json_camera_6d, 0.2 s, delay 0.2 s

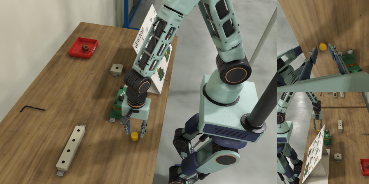R -14 160 915, -4 69 72, -98 -18 12, 46. Base. Camera 822, 3 -69 -72
{"arm": {"position": [-0.014, 0.160, 0.915], "rotation": [-0.214, 0.700, -0.681, -0.976, -0.179, 0.122], "gripper": 0.046}, "base": [0.000, 0.000, 0.000]}

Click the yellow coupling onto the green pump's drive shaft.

{"arm": {"position": [-0.014, 0.176, 0.931], "rotation": [-0.215, 0.700, -0.681, -0.976, -0.182, 0.121], "gripper": 0.046}, "base": [0.000, 0.000, 0.000]}
